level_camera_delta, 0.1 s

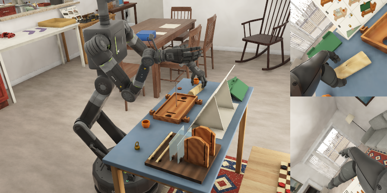R 203 391 1299, 91 -9 40, 39 -8 -92, 96, tips 15 -12 123, 21 106 124, 4 106 125, -13 107 122, -28 104 102. L 319 820 1787, 0 100 0, -78 0 62, 64, tips 15 -7 125, 24 -86 126, 6 -87 125, -10 -40 66, -21 -39 59. Base. Camera 860, -3 44 90, 100 8 0

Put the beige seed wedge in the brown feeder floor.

R500500500500500500500 L500505501500500500501t500500500m500500500r500500500l500500500 B500500500
